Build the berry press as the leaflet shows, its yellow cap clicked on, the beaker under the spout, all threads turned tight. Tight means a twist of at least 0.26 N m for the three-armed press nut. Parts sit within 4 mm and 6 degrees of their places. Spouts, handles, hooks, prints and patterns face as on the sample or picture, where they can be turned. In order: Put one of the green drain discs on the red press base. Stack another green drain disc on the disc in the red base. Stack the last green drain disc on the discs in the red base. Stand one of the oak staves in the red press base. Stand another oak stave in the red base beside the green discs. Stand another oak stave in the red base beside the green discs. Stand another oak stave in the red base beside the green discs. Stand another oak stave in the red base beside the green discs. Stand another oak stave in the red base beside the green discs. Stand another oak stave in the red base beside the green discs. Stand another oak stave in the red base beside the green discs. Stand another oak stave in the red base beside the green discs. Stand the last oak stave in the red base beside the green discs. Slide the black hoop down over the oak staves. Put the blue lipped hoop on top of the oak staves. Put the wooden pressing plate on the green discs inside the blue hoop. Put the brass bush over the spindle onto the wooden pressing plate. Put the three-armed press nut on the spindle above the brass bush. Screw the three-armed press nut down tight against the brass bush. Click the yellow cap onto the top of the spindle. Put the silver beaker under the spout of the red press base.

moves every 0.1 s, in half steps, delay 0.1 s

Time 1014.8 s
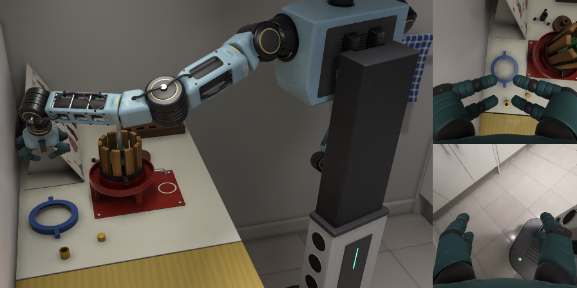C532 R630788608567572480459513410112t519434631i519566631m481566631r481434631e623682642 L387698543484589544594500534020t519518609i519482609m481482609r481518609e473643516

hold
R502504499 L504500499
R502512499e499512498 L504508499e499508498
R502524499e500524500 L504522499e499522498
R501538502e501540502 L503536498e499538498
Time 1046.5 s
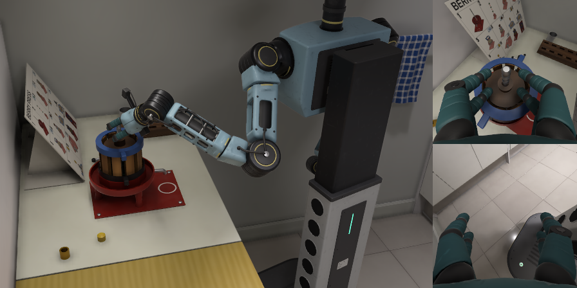C532 R636818648567572480459513410112t519434631i519566631m481566631r481434631e628712682 L432701583444564553569500572043t518529631i519471631m481470631r481530631e532697543

L480434439499474498500
L460480421499464498500
L450528406499456498500
L447558401499452498500
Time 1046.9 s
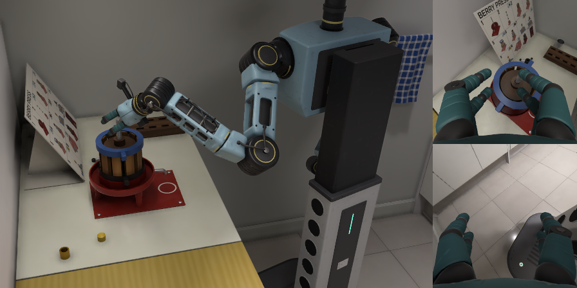C532 R636818648567572480459513410112t519434631i519566631m481566631r481434631e628712682 L431690574440565546561500579043t518529631i519471631m481470631r481530631e529693539

L448576400498452497500
L450586401498452497500
L451592403498454497500
L452596405498454497500
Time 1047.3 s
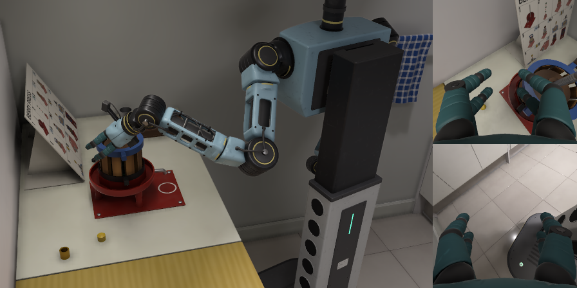C532 R636818648567572480459513410112t519434631i519566631m481566631r481434631e628712682 L420702557431566528536499593043t518529631i519471631m481470631r481530631e529695541

L453598406498456497500e483516514
L453598406498456497500
L453598406498456497500
L453598406498456497500
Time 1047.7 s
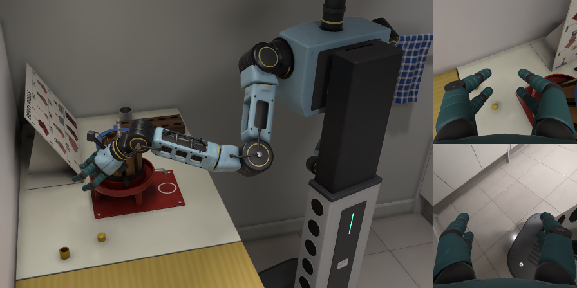C532 R636818648567572480459513410112t519434631i519566631m481566631r481434631e628712682 L412717541427568511514498599043t518529631i519471631m481470631r481530631e527697543

L454598408498454497500
L452598409498456497500
L456594414498458497500
L459586419498460497500
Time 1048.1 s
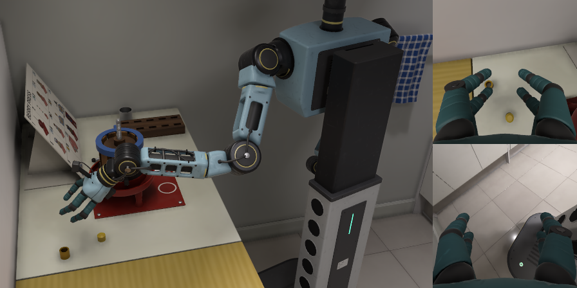C532 R636818648567572480459513410112t519434631i519566631m481566631r481434631e628712682 L404733526428569494490498599043t518529631i519471631m481470631r481530631e519700547

L469568437498468497500
L478548454498476497500
L490528475
L497512488
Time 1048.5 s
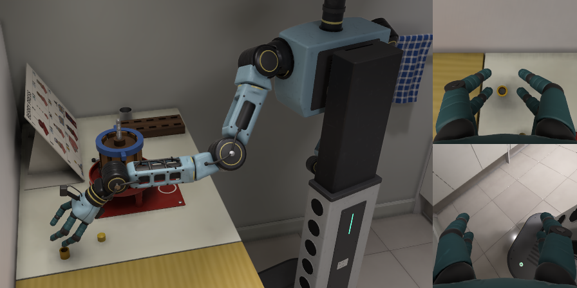C532 R636818648567572480459513410112t519434631i519566631m481566631r481434631e628712682 L399743516432571482474499596043t518529631i519471631m481470631r481530631e509699550

hold
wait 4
L501498502
L499498503
hold
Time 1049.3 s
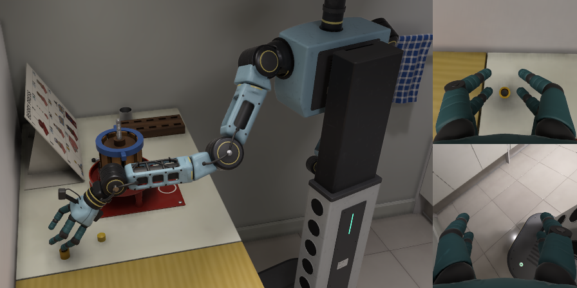C532 R636818648567572480459513410112t519434631i519566631m481566631r481434631e628712682 L398744515432571480472500596043t518529631i519471631m481470631r481530631e508699551

hold
hold
L503512501t500499500i500502500m500502500r500498500
L501526502t500495499i500507499m500508498r500492498
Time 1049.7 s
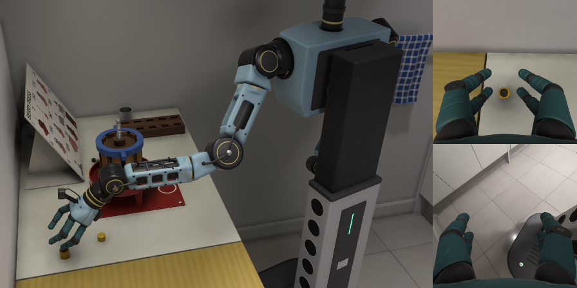C532 R636818648567572480459513410112t519434631i519566631m481566631r481434631e628712682 L398744515432571480472500596043t518529631i519471631m481470631r481530631e507699551

L502544503t500499500i500501500m500502500r500498500
L502552503498500501500
L502550503r500503500
L503540501m500498500r500502500
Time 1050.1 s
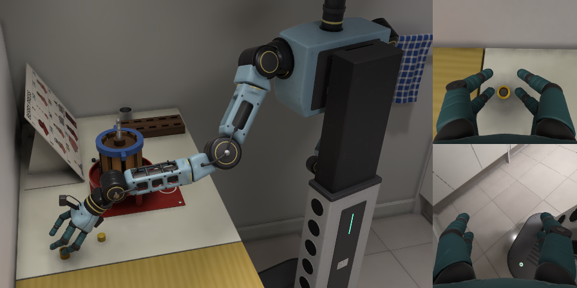C532 R636818648567572480459513410112t519434631i519566631m481566631r481434631e628712682 L398751515432571480472500596039t518528631i519473631m481473631r481526631e506700553

L503524501
hold
hold
hold
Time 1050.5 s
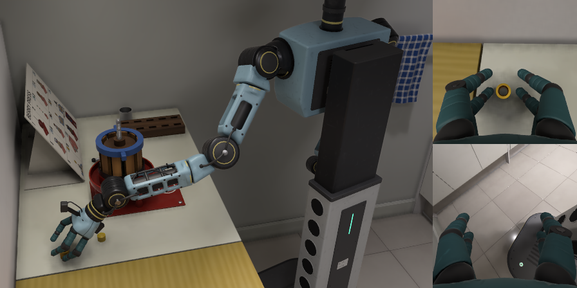C532 R636818648567572480459513410112t519434631i519566631m481566631r481434631e628712682 L398755515432570480472500596040t518528631i519472631m481472631r481528631e505700554

hold
Lt500495500i500505500m500510501r500490501
Lm500515498r500485498
Lm500515497r500485497
Lt500498500m500516496r500484496
Lm500517494r500483494
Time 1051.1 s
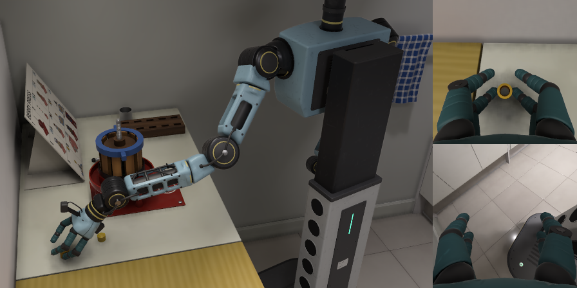C532 R636818648567572480459513410112t519434631i519566631m481566631r481434631e628712682 L398755515432570480472500596031t518524631i519476631m481481631r481519631e505700554

Lm500517493r500483493
Lm500517493r500483493
hold
hold
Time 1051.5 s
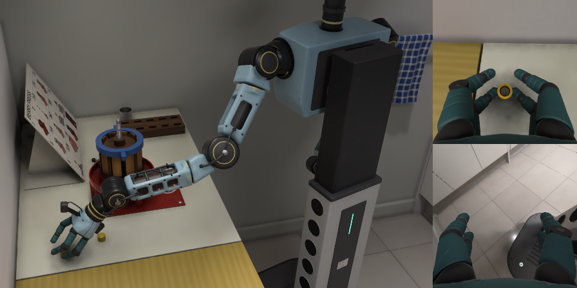C532 R636818648567572480459513410112t519434631i519566631m481566631r481434631e628712682 L398755515432570480472500596030t518523631i519477631m481482631r481518631e505700554

L502480503500502500500
L505460511500504500500e519496485
L515432533500510500500
L526412560500518500500
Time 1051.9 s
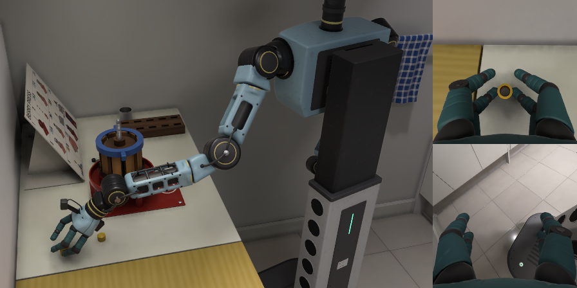C532 R636818648567572480459513410112t519434631i519566631m481566631r481434631e628712682 L398753516432570480473500596029t518523631i519477631m481482631r481518631e506700553

L535400580501524502500
L539394592501530502500
L541392596500532500500
L539392597500532500500
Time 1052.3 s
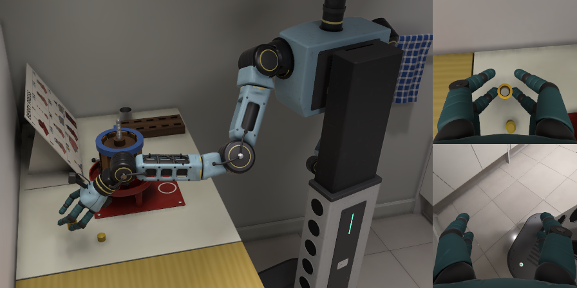C532 R636818648567572480459513410112t519434631i519566631m481566631r481434631e628712682 L403737528430570489485500599029t518523631i519477631m481482631r481518631e516702550

L539392597500532500500e537486477
L540394598502532499500
L542394597502532499500
L542394597502532499500
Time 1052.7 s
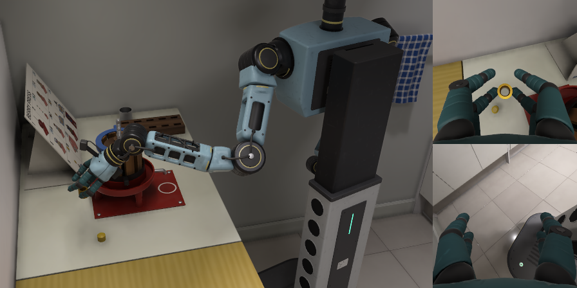C532 R636818648567572480459513410112t519434631i519566631m481566631r481434631e628712682 L408723541429570499499500600029t518523631i519477631m481482631r481518631e522700547

L540392598500532500500
L540394598500532500500
L540392598500532500500e485476479
L542394600502534499500e476474480
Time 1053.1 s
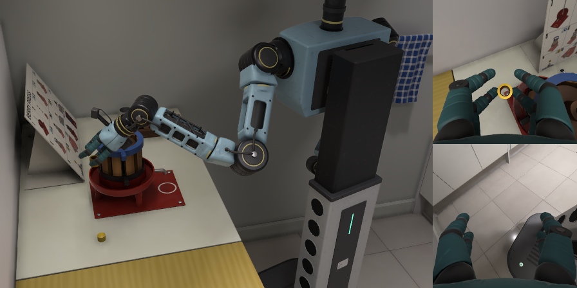C532 R636818648567572480459513410112t519434631i519566631m481566631r481434631e628712682 L416704558430570512518500598029t518523631i519477631m481482631r481518631e524698544

L540392598502534499500e466472479
L542396600502532499500
L543412599500532500500
L542434597500532500500
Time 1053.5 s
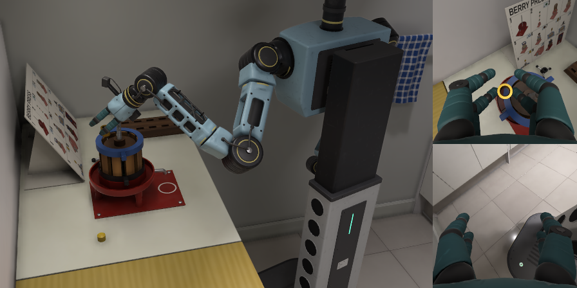C532 R636818647567572480459513410112t519434631i519566631m481566631r481434631e628712682 L422688574433571524534500594029t518523631i519477631m481482631r481518631e519694541

L536466582500528500500
L527492561500520500500
L515504536
L510504518
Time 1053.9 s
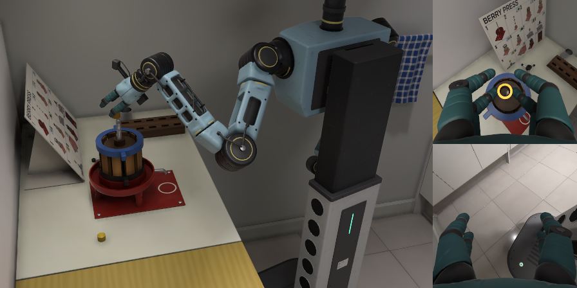C532 R636818648567572480459513410112t519434631i519566631m481566631r481434631e628712682 L427683586437571533547500588029t518523631i519477631m481482631r481518631e515692541

hold
hold
L503498501500502500500
hold
hold
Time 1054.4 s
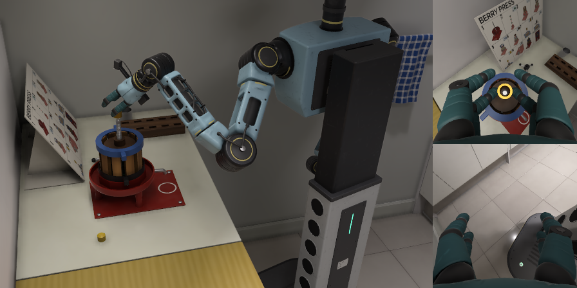C532 R636818648567572480459513410112t519434631i519566631m481566631r481434631e628712682 L428684587438571534548500588029t518523631i519477631m481482631r481518631e515692541

hold
L503506501
L504516502501500502500
L504524502
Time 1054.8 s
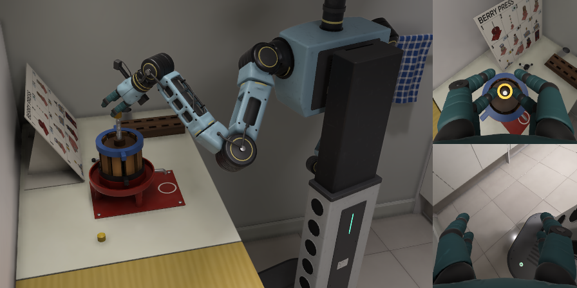C532 R636818648567572480459513410112t519434631i519566631m481566631r481434631e628712682 L428684587438571534548500588029t518523631i519477631m481482631r481518631e515692541

L506532501
L504546499e533512502
L504560499
L503570501
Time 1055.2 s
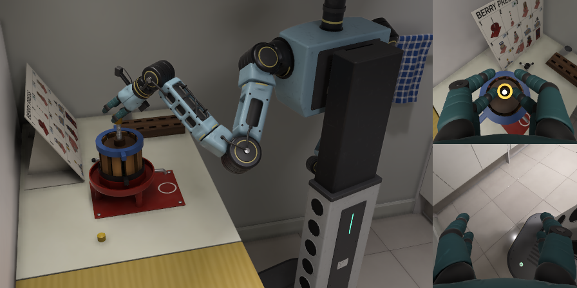C532 R636818648567572480459513410112t519434631i519566631m481566631r481434631e628712682 L428689587438570534548500588029t518523631i519477631m481482631r481518631e519694542

L503568501
L503556501
L503540501
L504524499
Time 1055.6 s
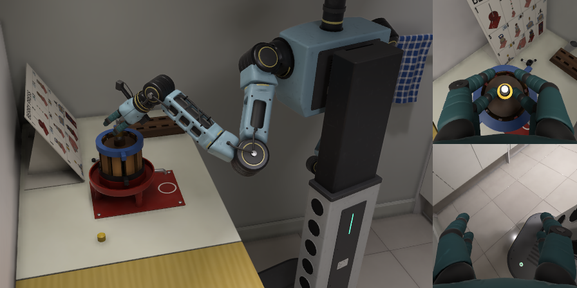C532 R636818648567572480459513410112t519434631i519566631m481566631r481434631e628712682 L428699587438570535548500588029t518523631i519477631m481482631r481518631e524697543

hold
hold
L503500501
hold
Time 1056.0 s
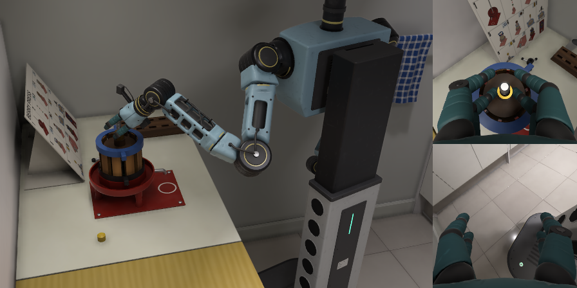C532 R636818648567572480459513410112t519434631i519566631m481566631r481434631e628712682 L428702587438570534548500588029t518523631i519477631m481482631r481518631e526698544

hold
Lm500508497r500491497
Lm500499500r500499500
Lt500502500i500498500m500498500r500502500
Lt500505500i500495500m500496500r500504500
Lt500508500i500492500m500490500r500511500
